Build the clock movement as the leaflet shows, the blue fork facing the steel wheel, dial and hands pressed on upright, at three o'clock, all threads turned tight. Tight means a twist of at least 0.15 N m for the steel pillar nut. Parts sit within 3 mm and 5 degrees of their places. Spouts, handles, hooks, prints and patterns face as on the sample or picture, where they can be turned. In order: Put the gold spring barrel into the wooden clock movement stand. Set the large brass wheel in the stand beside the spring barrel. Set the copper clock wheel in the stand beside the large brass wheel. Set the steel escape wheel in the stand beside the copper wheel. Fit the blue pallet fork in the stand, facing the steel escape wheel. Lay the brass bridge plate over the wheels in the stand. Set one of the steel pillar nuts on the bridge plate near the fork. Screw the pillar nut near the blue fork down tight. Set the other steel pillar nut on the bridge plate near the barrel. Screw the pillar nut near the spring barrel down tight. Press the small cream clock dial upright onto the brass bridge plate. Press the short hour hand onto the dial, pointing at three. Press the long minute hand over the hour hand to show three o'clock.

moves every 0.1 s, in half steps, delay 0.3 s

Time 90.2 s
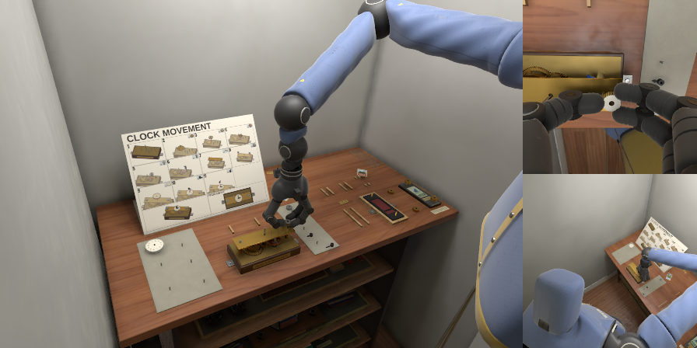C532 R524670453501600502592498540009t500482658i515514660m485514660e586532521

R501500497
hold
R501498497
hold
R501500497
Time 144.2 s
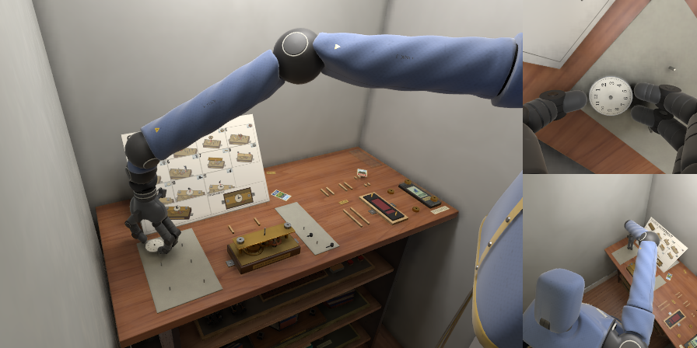C532 R424687447500600500591500459054t500461663i515537665m485538665e523545447

hold
hold
hold
R502496499
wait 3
Rt500505495i500495495m500495495
hold
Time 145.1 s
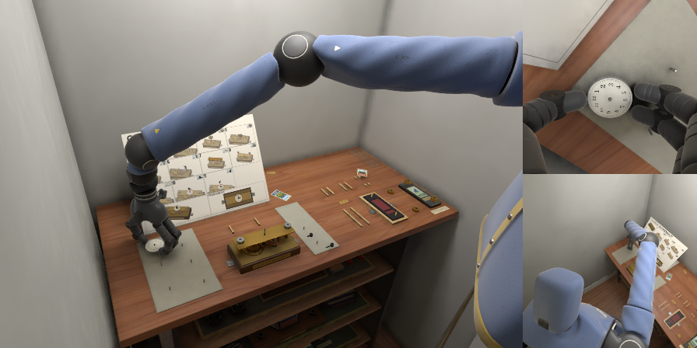C532 R424688447500600500591500459054t500461663i515537665m485538665e523546447

Ri500496497m500496497
Rt500501499i500497499m500496499
Ri500495500m500495500
Rt500497503i500499500m500499500
Rt500503501i500497499m500497499
Rt500509499i500493497m500493497
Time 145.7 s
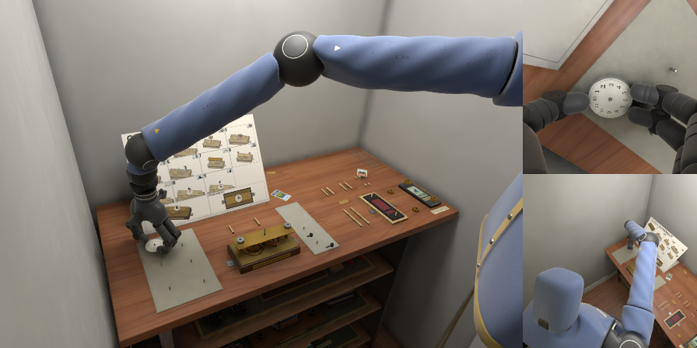C532 R424688447500600500591500459044t500465658i515532660m485532660e523546447

Rt500512496i500490496m500490496
Rt500512496
Rt500513494i500489496m500489496
hold
hold
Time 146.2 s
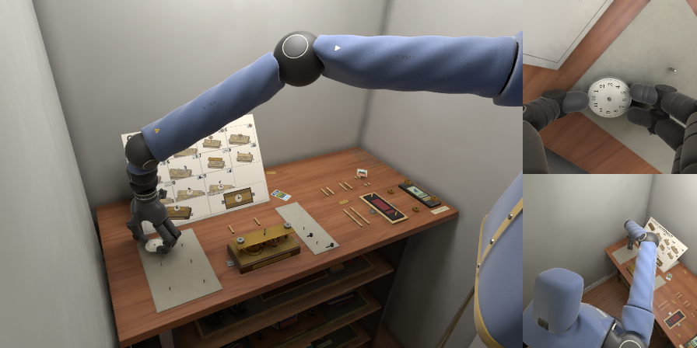C532 R424688447500600500591500459044t500465661i515531660m485531660e523546447

hold
R501496497
R501488497
R504476498e504506503
R506468499500502500500e507502512
R515468499500504500500e511500521
R540466495500510500500e526496554
R566460497500516500500e539490586
R597466496499522498500e554486605
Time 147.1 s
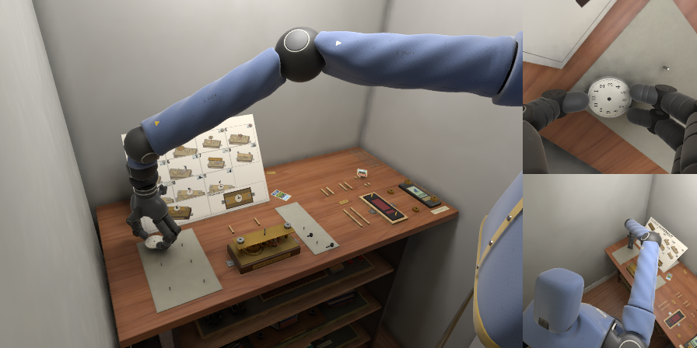C532 R425684447500600500591500459044t500464661i515531660m485531660e524545450

R614466496499526498500
R624468495499530498500
R625468492499530498500
R625472492498530496500e566482582
R625472492498530496500e568484577
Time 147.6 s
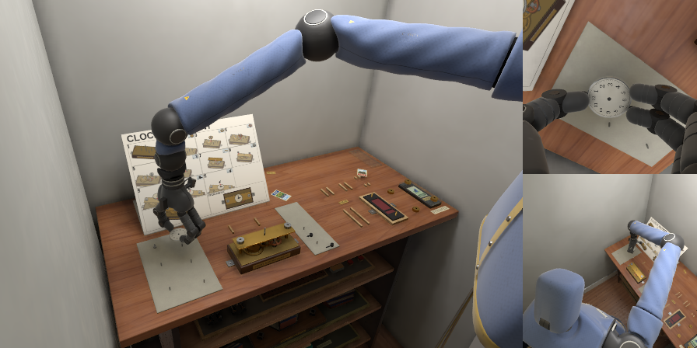C532 R447674446499600501582501443044t500464661i515531660m485531660e536538475

R623470493498530496500e571484573
R625474492498530496500e570492567
R624472495498530496500e569492561
R621474493498528496500e568494556
R604480492498524496500e557498544
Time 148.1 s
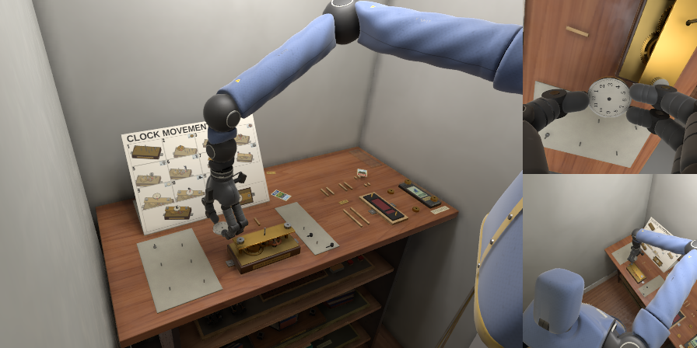C532 R479667445498600501564501423044t500464661i515531660m485531660e556532499

R580486494500518496500
R550496496500512496500
R523506497
R507508496499502498500
R503508496
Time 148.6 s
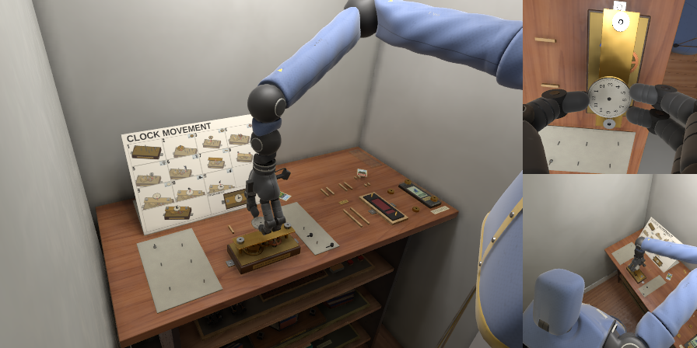C532 R505661444499600500546501411044t500464661i515531660m485531660e573529512

hold
hold
hold
R503506496499500503500
R503512496499500507500
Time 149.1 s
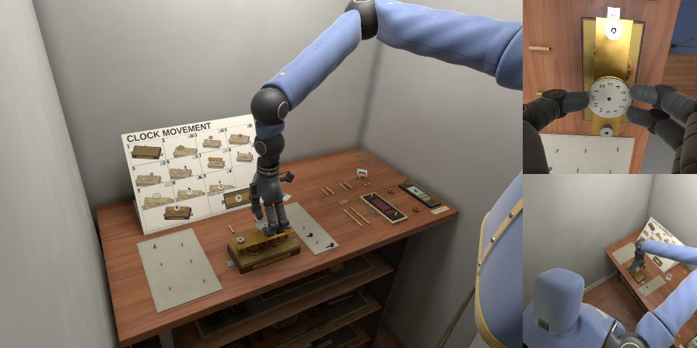C532 R507663444500600500544500410044t500464661i515531660m485531660e574531513

R504512498
R502508499
hold
hold
hold
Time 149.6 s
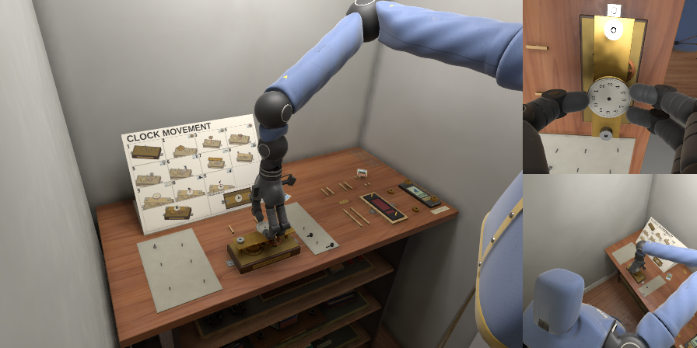C532 R507666444497600499544501410044t500464661i515531660m485531660e576533515

R501506497t500516492i500488495m500488495
R501516497t500520490i500484494m500484494
R501522497t500520489
R501520497i500483493
R501516497
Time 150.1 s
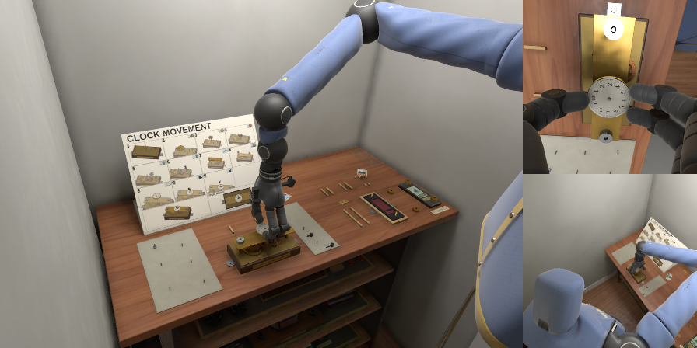C532 R507668444497600499544501410044t500464661i515531660m485531660e576534515

R501512497t500520489m500483493
R501514497
R501520497e496510497
R501524497
R501526497
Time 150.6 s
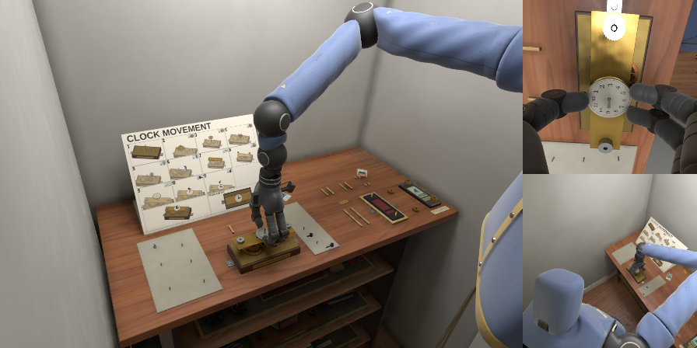C532 R507671444497600499544501410044t500464660i515531660m485531660e575537514

R501526497
hold
hold
R502516499t500521493i500484495
R502506499
R501498497
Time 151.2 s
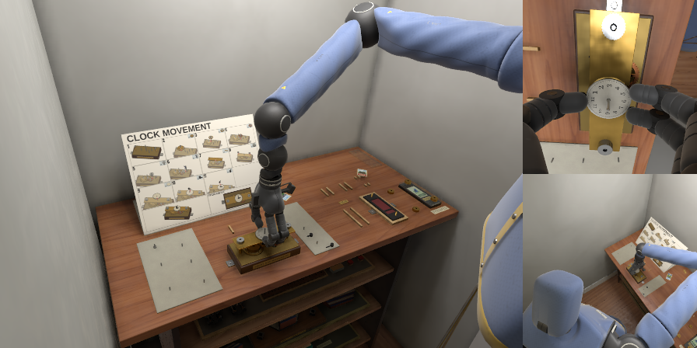C532 R507672444496600499544501410045t500463658i515531659m485531659e575537514

R501492497
R501492497
hold
Rt500520491i500482492
hold
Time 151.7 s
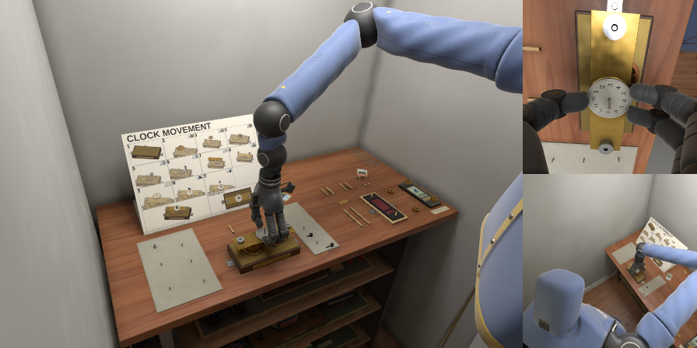C532 R507672445497600499544501410044t500465659i515531660m485531660e575537514

Rt500515493i500487494m500487494
R501496497t500505498i500495498m500495498
R501498497t500499501i500501500m500501500
R501500497t500499502i500502500m500503500
Rt500496506i500504500m500504500
Rt500497505
Rt500497504
Rt500499501
hold
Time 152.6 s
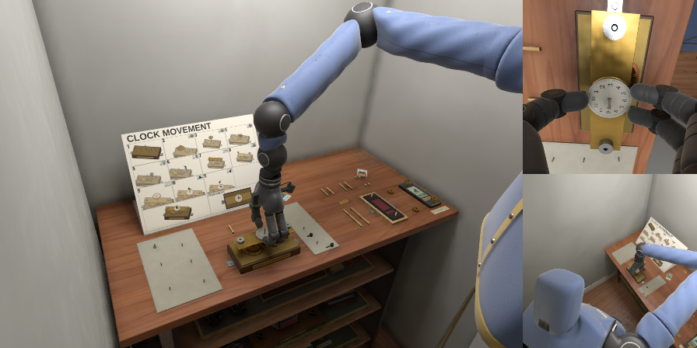C532 R507672444497600499544501410048t500463662i515533661m485533661e575537514

R503494496t500504496i500496499m500496499
R503482496t500515492i500488499m500488499
R504468498500496500500t500502496
R514464504502478499500t500500497i500501500m500500499
R528470510502456499500t500502498i500499500m500499500
R545486517502432499500t500507498i500498500m500498500e534468521
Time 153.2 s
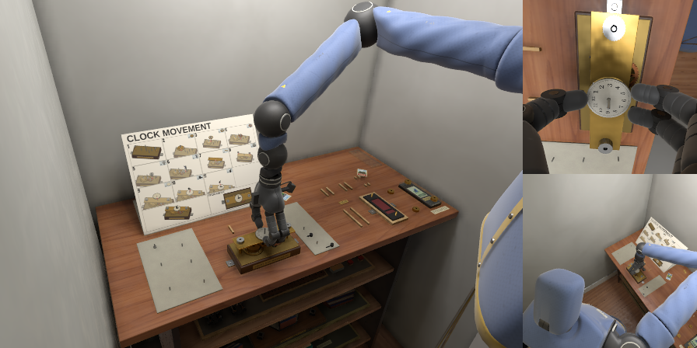C532 R507671444497600499544501410043t500465662i515531660m485531660e575536514

R558500524502414499500t500504499i500495500m500496500
R564502527502404499500t500506500i500495500m500496500
R564502527502402499500e547480525
R561500526504404498500t500504500e540476520
R561498524502406499500t500503500e545478521
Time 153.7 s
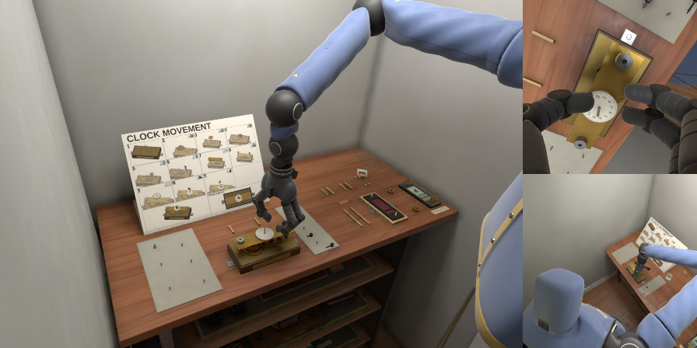C532 R516666448497600500580502441031t500471658i515524660m485524660e582529518

R561502524502408499500t500499499i500499500m500499500e548486522
R561508526502406499500t500501500i500500501e547490520
R561524524501408497500t500501500i500499500e539502518
R556540525501412497500i500501500e533516516
R549554519501424497500t500501500e536542521
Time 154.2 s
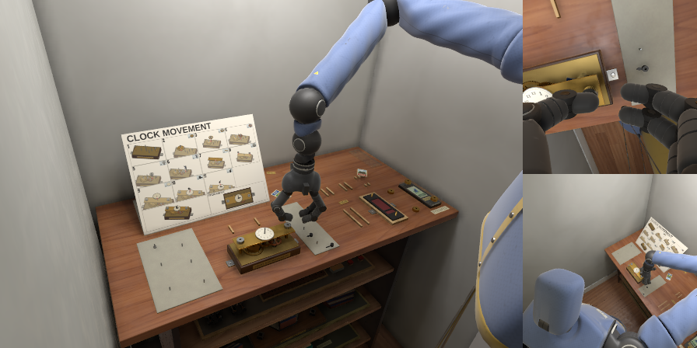C532 R532667456498600500597502524023t500476658i515521660m485522660e594523524

R539560513502440499500t500501500e543574525
R524550507500460500500e541580521
R515532503500480500500
R504512500500492500500e518532509
Ri500499500
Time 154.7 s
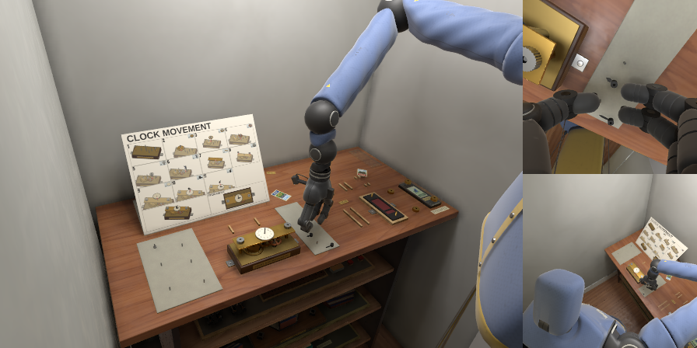C532 R546678462500600500556500583022t500477658i515522660m485521660e603530529

R500498496
hold
hold
R501502497501492502500e510514506
R501510497501480502500
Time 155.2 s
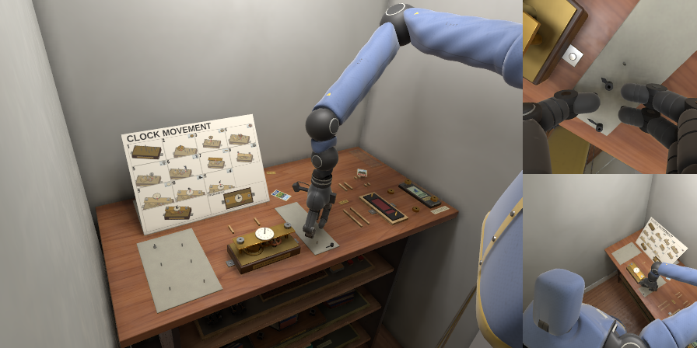C532 R548683463500600500547500588022t500477658i515521660m485521660e607538530

R501520497500480500500e516542505
R498526496500488500500e514544504
R501528497
R499518498
R501510497
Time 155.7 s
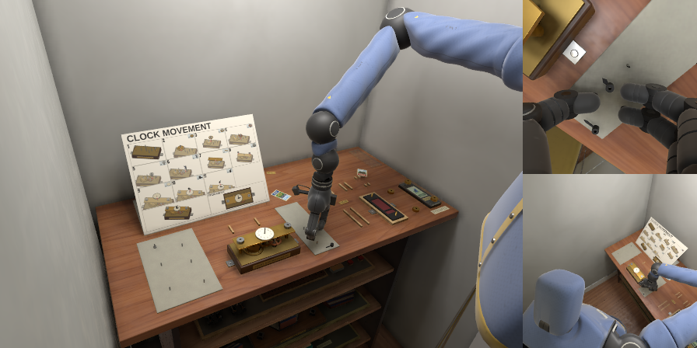C532 R547685463500600500538500593021t500477658i515521660m485521660e608542531

hold
Ri500501501
Rm500500501
Ri500500501
Rt500505501i500496501m500496501
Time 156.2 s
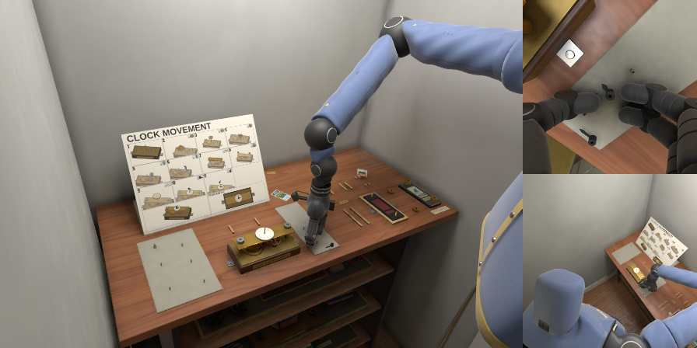C532 R547690463500600500536500593021t500477658i515521660m485521660e608547531

R501498497t500505500m500495500
Ri500495500m500495500
Rt500503500i500495500m500495500
Rt500503500i500495500m500495500
Rt500503500i500495500m500495500
Rt500503500i500495500m500495500
Rt500504500i500495500m500495500
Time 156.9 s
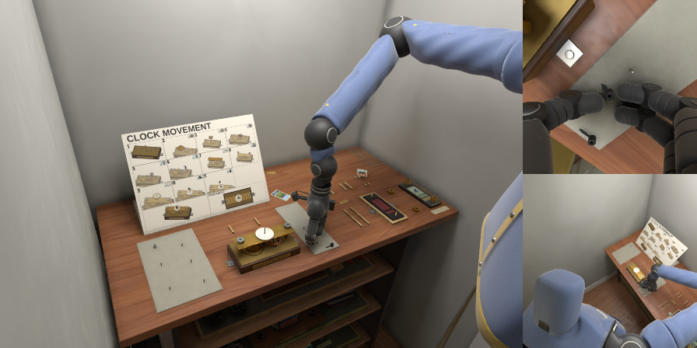C532 R547690463500600500536500593011t500482658i515516660m485516660e608547531

Rt500499500i500500501m500499500
R501498497t500501499i500499499
Rt500503498i500497498m500500499
Rt500503498
Rt500504498i500496498m500498499
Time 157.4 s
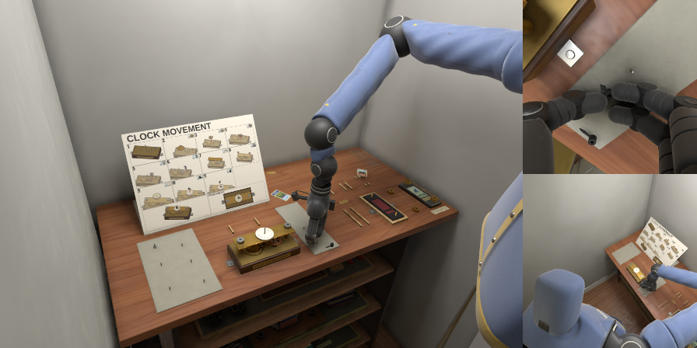C532 R547690463500600500536500593003t500485659i515511661m485509660e608547531

hold
hold
R501490497
R501480497
R501470497
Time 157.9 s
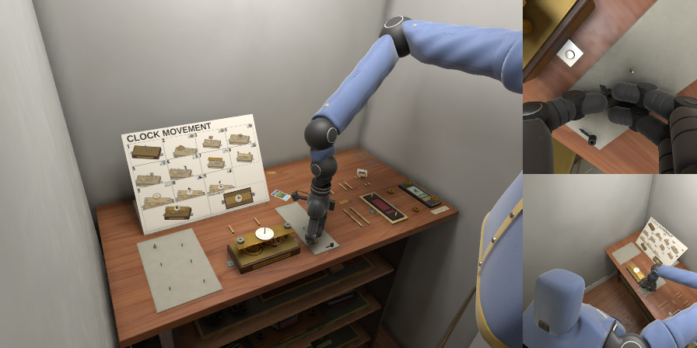C532 R547690463500600500536500593002t500485658i515512660m485508659e608547531

R501466497
R495462496500510500500
R489458492500524500500
R477450487502544499500
R468440483501568497500e487490498
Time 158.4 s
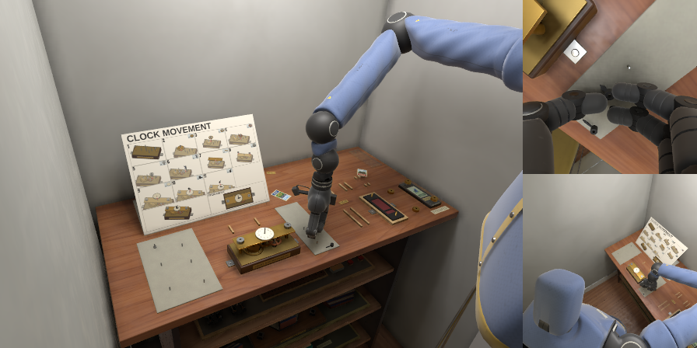C532 R548684463499600500537500593002t500485658i515512660m485508659e609544531

R462442479499582498500e484492495
R459454479500588500500e478496493
R457466480502592499500
R457478480502594499500
R455486479500594500500e465508485
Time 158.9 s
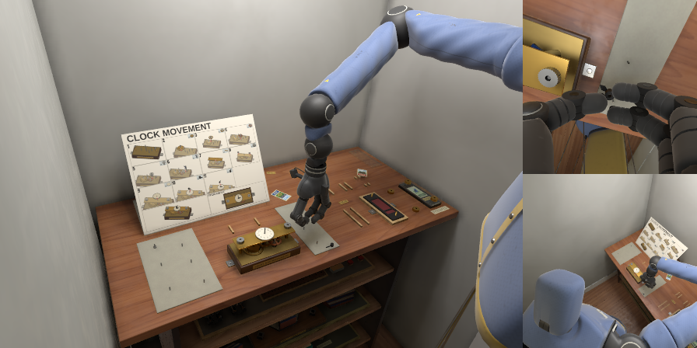C532 R540671460500600500580501560002t500485658i515512660m485508659e607540531

R457490478500594500500e465508485
R455490479501594502500
R457492478501596502500
R457490478501596502500e466516482
R457490478500594500500e466514482
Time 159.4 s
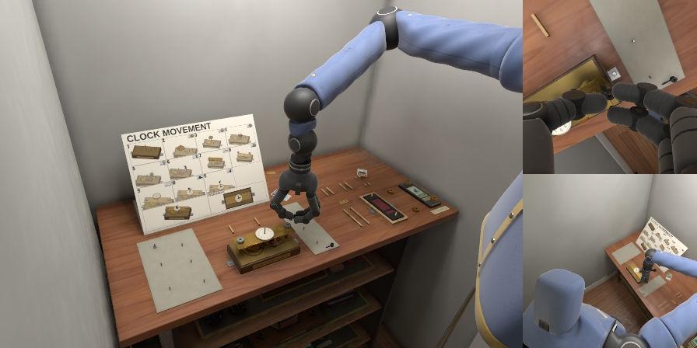C532 R528666455500600500598500478002t500485658i515512660m485508659e597540527

R457492478500594500500e465516480
R457492478500596500500e467520481
R455488479501596502500e467512481
R457486478501596502500
R457484478500596500500
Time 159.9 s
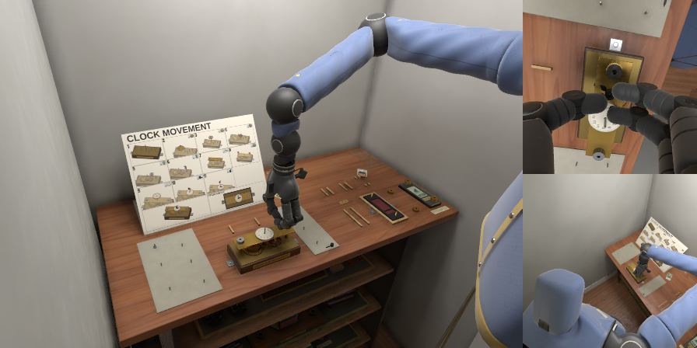C532 R516665450500600500545500411002t500485658i515512660m485508659e588544522

R466488482500574500500e473502483
R480498488501546502500e476480485
R492502493501522502500e487472493
R498508496e494478497
Re495486498
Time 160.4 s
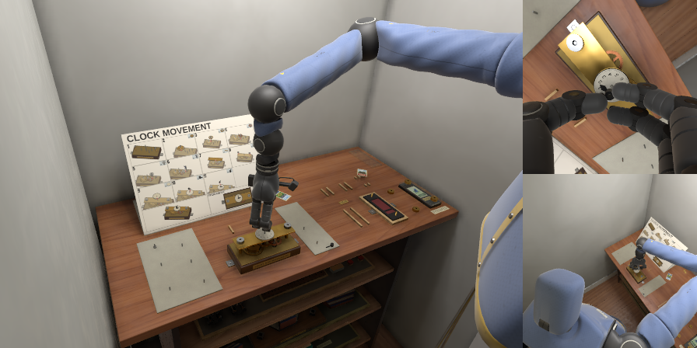C532 R505662445500600500470500405002t500485658i515512660m485508659e579547517

hold
hold
R501498497
hold
hold
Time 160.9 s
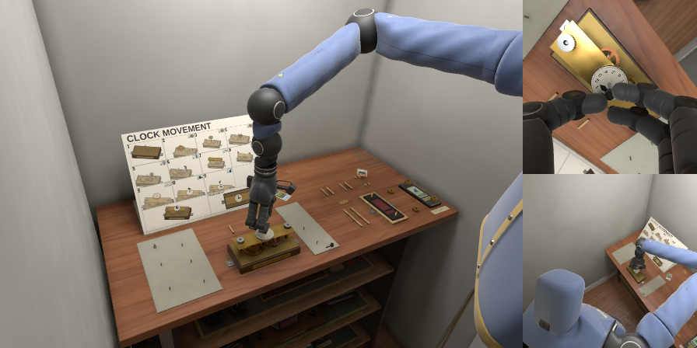C532 R505663445499600501464500407002t500485658i515512660m485508659e576541515

R501504497
R503512496
R502514495
R500508496
R501504497
hold
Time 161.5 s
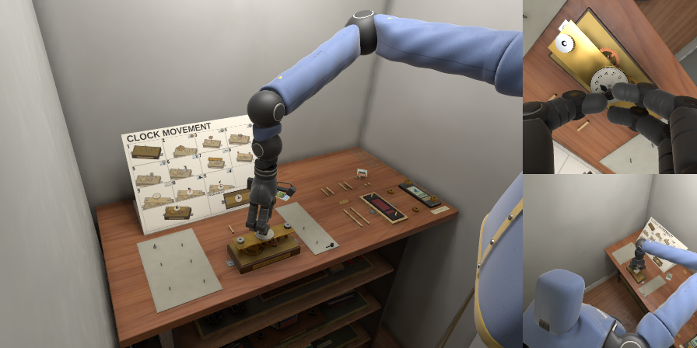C532 R505666445499600500464500407002t500485658i515512660m485508659e576542515

hold
hold
R501504497t500506497i500493497m500498499
R501510497t500509495i500490495m500495497
R501514497t500510494i500489494m500494497
R500512496t500511494i500488494m500495498
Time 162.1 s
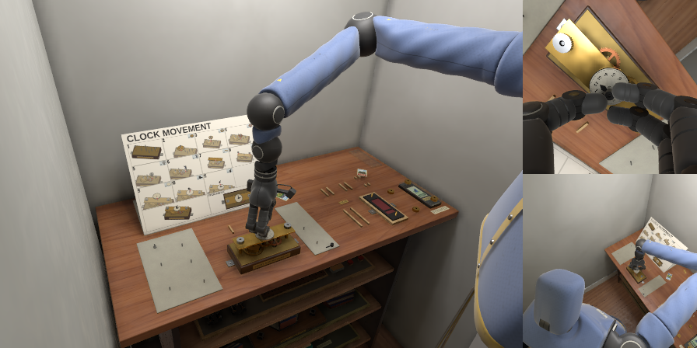C532 R505667445499600500464500407002t500485658i515512660m485508659e576543515

R500506496
Rt500511494i500487494
Ri500487493
hold
hold
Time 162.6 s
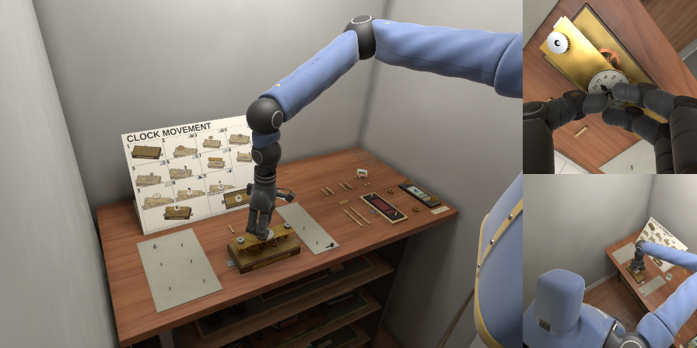C532 R505670445499600500464500407000t500486659i515512661m485502656e576545515

R503498496500502500500
R503500496500504500500
R500502496500504500500
R500506496
R500508496
R502508495
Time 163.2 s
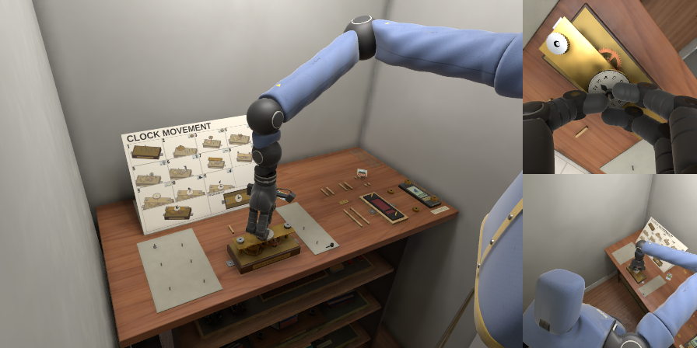C532 R505670445499600500463500407000t500486659i515512661m485501656e576546515

hold
hold
R502504495
R502500495
R502496495
R502494495
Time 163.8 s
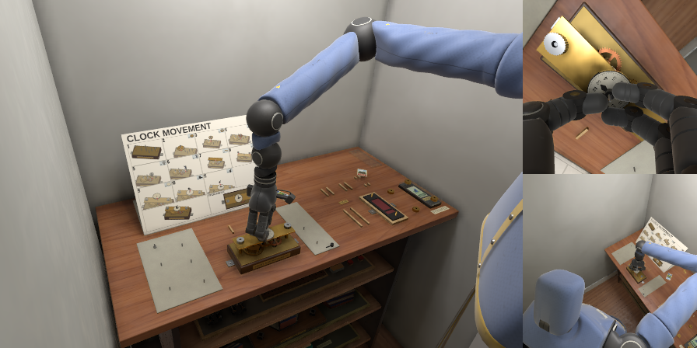C532 R505671445499600500462500407000t500486659i515512661m485501656e576547515

hold
R502494495
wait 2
Rt500506497i500493497
R502496495t500500499i500499500
Rt500498500i500502500m500502500
R500498496t500497500i500504500m500503500
Rt500496500i500505500m500505501
R501498497t500493500i500507500m500512502
Rt500495499i500504499m500512503
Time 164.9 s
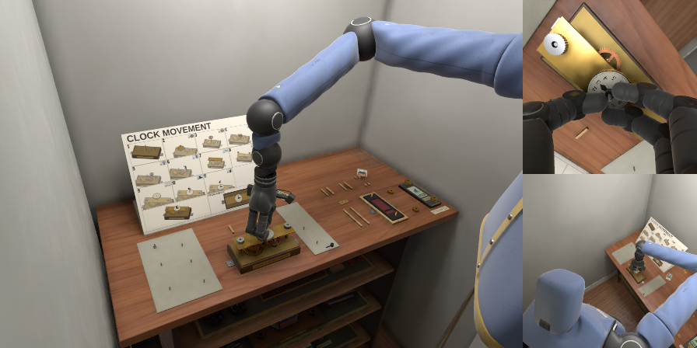C532 R505671445499600500462500407000t500485659i515512661m485501656e576546515

Rt500499499m500510503
R501494497t500500499i500501499m500507502
R501482497t500499500i500503500m500506501
R504470498502496499500t500498500e500480500
R515468499502476499500e508470507
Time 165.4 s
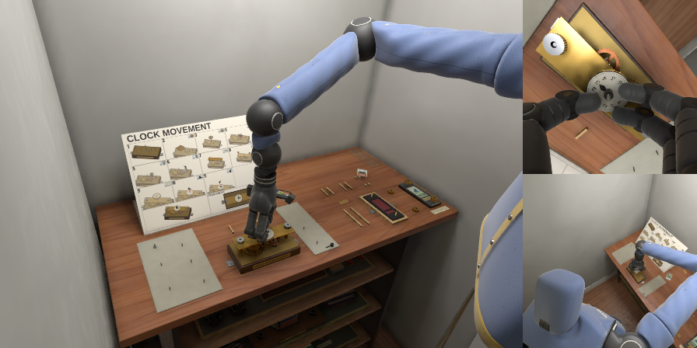C532 R505671445499600500462500407016t500479659i515519660m485515659e576547515

R530474500500452500500e518472513
R547490502500428500500e529484521
R553494506500414500500m500501500
R559508505501406497500
R556506504499404498500e529486516
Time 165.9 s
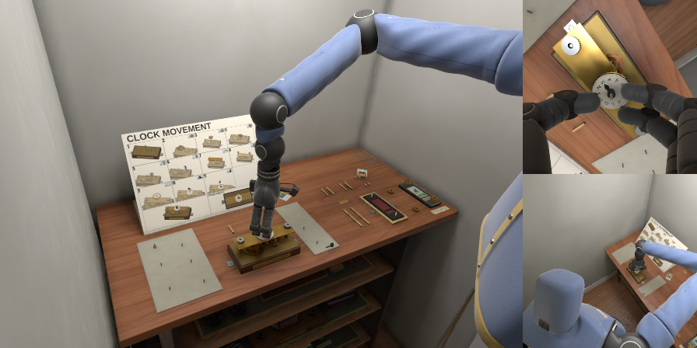C532 R508666445500600501479501402021t500477658i515521661m485521660e578541516

R558504503500404500500e532480517
R559502505500406500500
R559506505500406500500
R557502506499406498500
R559504505501404497500e534488518
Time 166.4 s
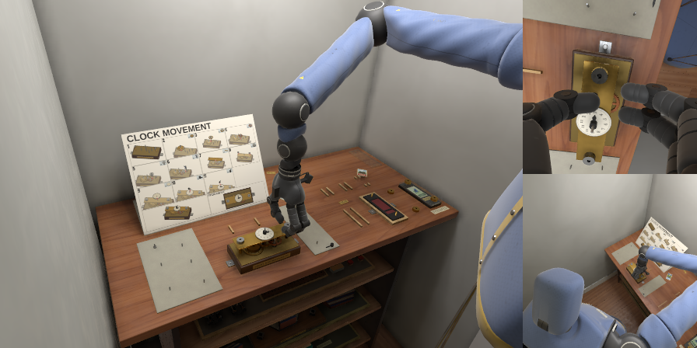C532 R523666447499600501559501419022t500477659i515521661m485521660e586536521

R556504504500404500500e533484514
R556504502500404500500
R558506503500406500500
R559508505500406500500
R559512505499406498500e541502517
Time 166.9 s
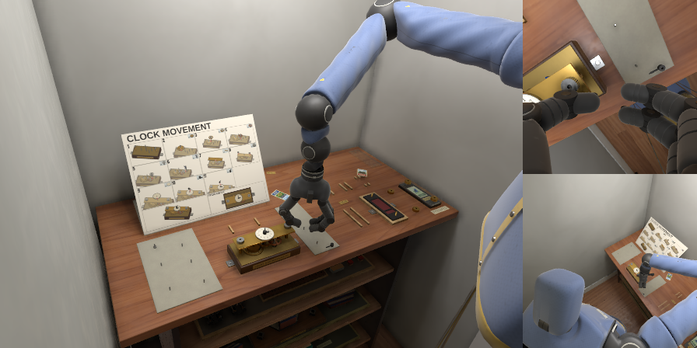C532 R538668449499600500600501494022t500477659i515521661m485521660e594533525

R557524506501406497500e529506512
R554534503500410500500e532518513
R547542502500420500500
R542546503500432500500
R528536501500454500500e542558516
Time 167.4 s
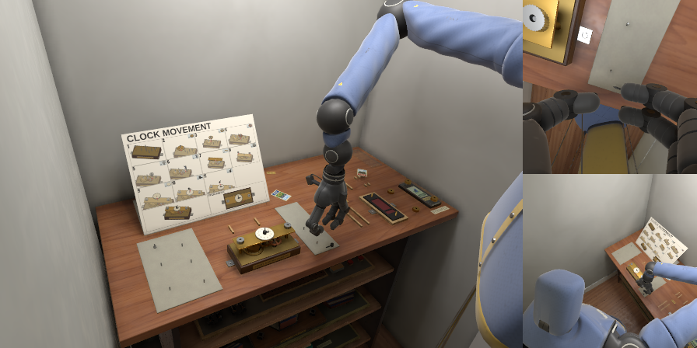C532 R553672451500600500569500573022t500477659i515521661m485521660e603533529

R515522499500478500500e536548513
Re519522506
R498498496
hold
hold
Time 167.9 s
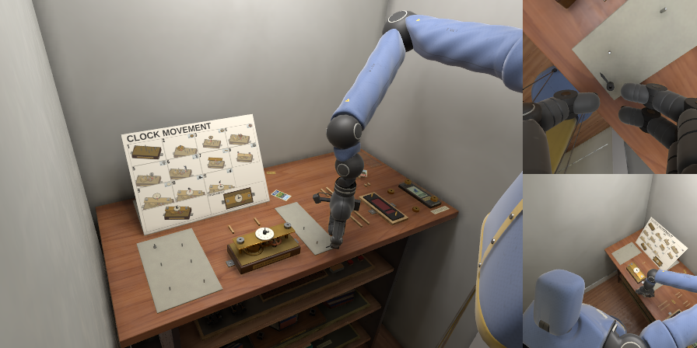C532 R563683452500600500524500597022t500477659i515521661m485521660e611544532

hold
R501498497
hold
hold
R498498496
hold
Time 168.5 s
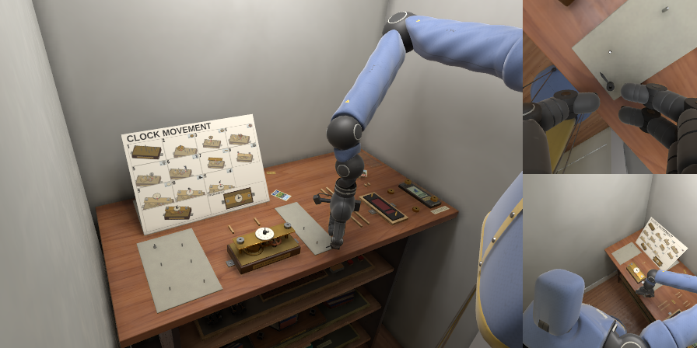C532 R562683452500600500524500597022t500477659i515521661m485521660e610544532

hold
hold
R502498499500484500500
R503500501500468500500
R503510501500472500500
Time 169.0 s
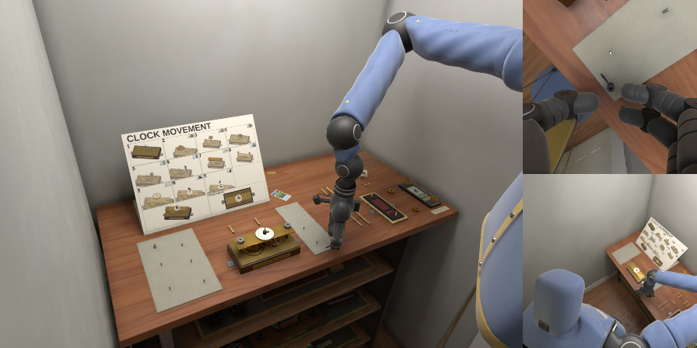C532 R562683452500600500524500597022t500477659i515521661m485521660e610544532

R502522499500482500500
R501528497
R501524497
R501518497
R501512497e515524503
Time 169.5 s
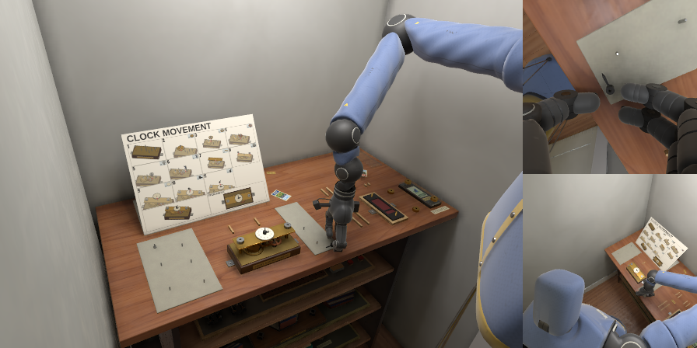C532 R562686452500600500505500600022t500477659i515521661m485521660e610545532

Re519520506
hold
hold
Ri500500501m500500501
hold
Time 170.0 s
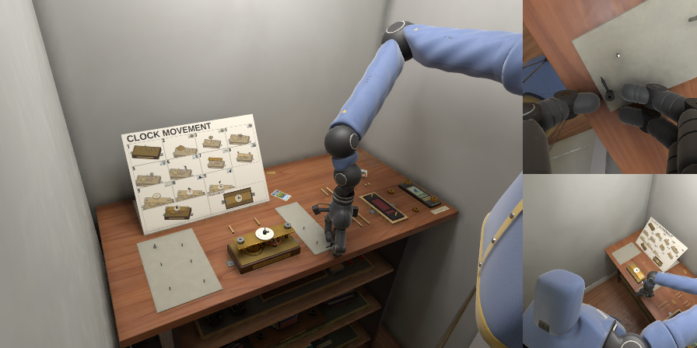C532 R562690452500600500505500600022t500477659i515521659m485521659e611550532

R501498497
hold
R501498497
R504498498
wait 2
R501498497i500501501
hold
Rt500504500i500496501m500496501
Rt500505500i500495500m500495500
R501498497t500505500i500495500m500495500
Rt500504500i500495500m500494500
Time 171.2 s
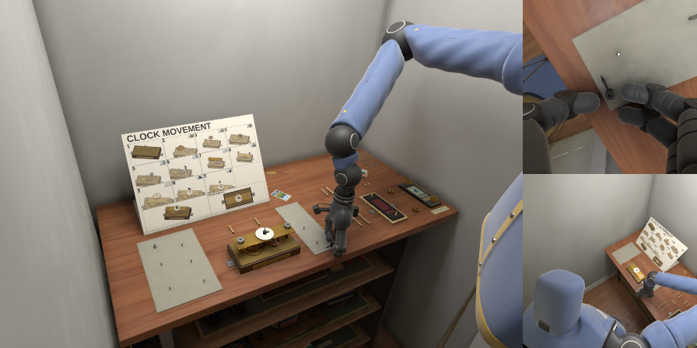C532 R563690452500600500505500600022t500477659i515521660m485521660e611550532

Rt500503500i500495500m500495500
Rt500503500i500495500m500495500
Rt500504500i500495500m500495500
Rt500504500i500498500m500495500
Rt500500499i500499499m500499499
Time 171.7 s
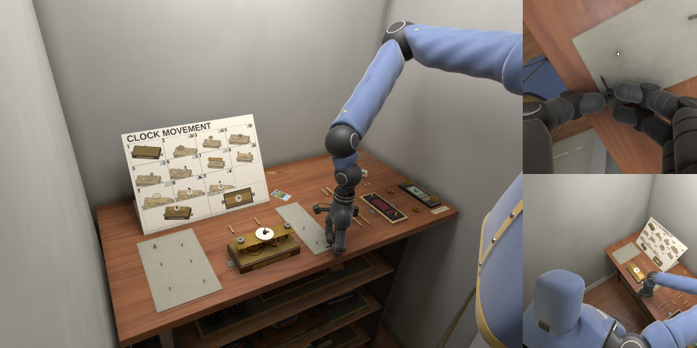C532 R563690453500600500505500600008t500483659i515514660m485513660e611550532

Rt500501498i500498498m500500498
Ri500497498
Rt500503498i500496498m500498499
Ri500496499
hold
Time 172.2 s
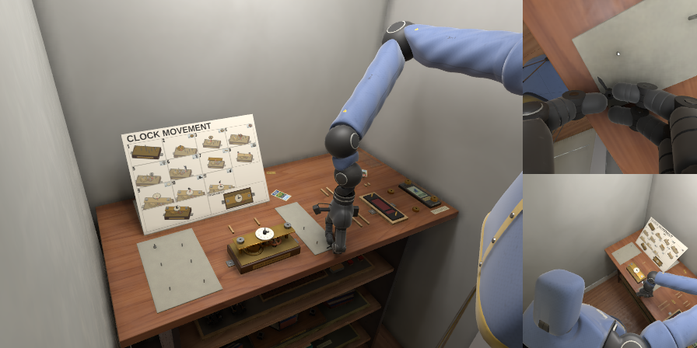C532 R563690452500600500505500600002t500485658i515512660m485509659e611550532

hold
hold
hold
hold
hold
